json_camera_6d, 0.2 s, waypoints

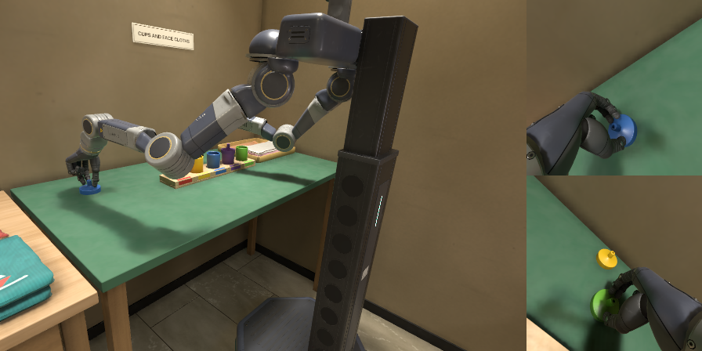R -310 -83 1334, -7 94 33, -86 -22 45, 32, tips 15 23 125, 24 70 125, 6 71 125, -10 40 66, -22 39 59. L -582 20 979, -7 94 33, 86 22 -45, 33, tips 15 -23 124, 23 -71 126, 6 -70 125, -10 -40 66, -22 -39 60. Base. Camera 417, 7 -94 -33
{"right": {"position": [-0.310, -0.083, 1.334], "rotation": [-0.497, 0.250, -0.831, -0.864, -0.224, 0.450], "gripper": 0.032, "thumb": [0.015, 0.023, 0.125], "index": [0.024, 0.070, 0.125], "middle": [0.006, 0.071, 0.125], "ring": [-0.010, 0.040, 0.066], "little": [-0.022, 0.039, 0.059]}, "left": {"position": [-0.582, 0.020, 0.979], "rotation": [0.501, -0.251, 0.828, 0.862, 0.223, -0.455], "gripper": 0.033, "thumb": [0.015, -0.023, 0.124], "index": [0.023, -0.071, 0.126], "middle": [0.006, -0.070, 0.125], "ring": [-0.010, -0.040, 0.066], "little": [-0.022, -0.039, 0.060]}, "base": [0.000, 0.000, 0.000]}

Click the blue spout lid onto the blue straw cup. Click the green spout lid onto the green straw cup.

{"right": {"position": [-0.310, -0.083, 1.334], "rotation": [-0.500, 0.249, -0.829, -0.862, -0.227, 0.452], "gripper": 0.019, "thumb": [0.015, 0.030, 0.125], "index": [0.024, 0.063, 0.126], "middle": [0.006, 0.063, 0.125], "ring": [-0.010, 0.040, 0.066], "little": [-0.021, 0.039, 0.060]}, "left": {"position": [-0.584, 0.021, 0.977], "rotation": [0.501, -0.251, 0.828, 0.862, 0.223, -0.455], "gripper": 0.018, "thumb": [0.015, -0.030, 0.124], "index": [0.023, -0.060, 0.125], "middle": [0.006, -0.063, 0.125], "ring": [-0.010, -0.040, 0.066], "little": [-0.021, -0.039, 0.059]}, "base": [0.000, 0.001, 0.001]}
